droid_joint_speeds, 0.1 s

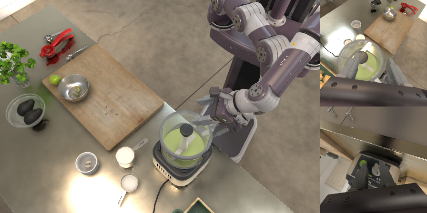R joints -52 76 1 98 96 -54 -46, 431 -10 65, 62 -52 -59, 21 83 -52, 30. L joints -12 25 18 78 -128 -50 -95, 543 -51 385, 18 -66 -73, -97 -26 0, 66. Torso joints 908. Base. Camera 973 71 1189, -41 -26 -87, -52 85 -1

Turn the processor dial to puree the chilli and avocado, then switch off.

[-0.31, -0.38, 0.20, 0.55, 0.05, 0.03, 0.45, 0.57, 0.00, 0.00, 0.00, 0.00, 0.00, 0.00, 0.00, 0.30, 0.000, 0.000, 0.000, 0.00]
